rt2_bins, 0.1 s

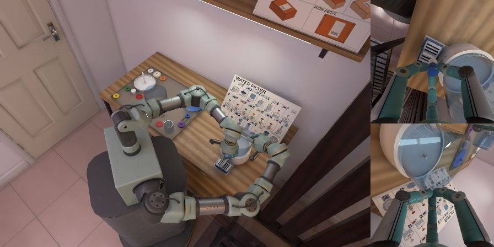R 625 14 174, -1 77 -64, -1 64 77, 1, tips 0 -8 142, 7 5 144, -8 5 145. L 476 -5 117, 0 0 -100, 5 100 0, 19, tips 0 18 145, 14 -8 146, -15 -9 146. Base. Camera 68 -513 1268, 19 56 -81, 94 -35 -2

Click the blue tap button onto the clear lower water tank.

0 128 128 128 128 128 128 255 128 134 124 122 124 122 135 125 122 128 128 128 128 128 128 248 128 128 128 128 128 128 128 128 128 128 128 128
